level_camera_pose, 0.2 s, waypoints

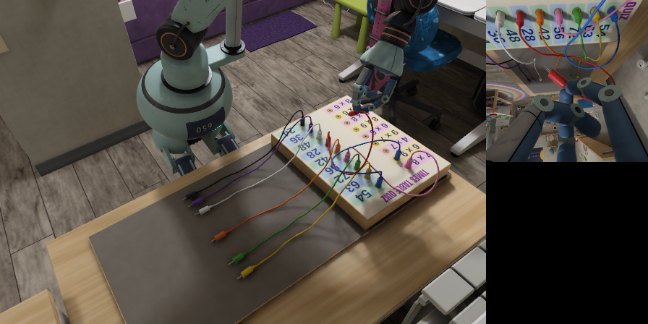R 234 564 699, -43 80 -42, 15 -39 -91, 12, tips 0 28 101, 6 3 144, -6 2 144. Base. Camera 780, -5 72 69, 100 7 0
R559641425457580458515461409012t500500500i500500500m500500500 B500500500

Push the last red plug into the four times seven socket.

R570641430458580457494450414009i489498494m511498494
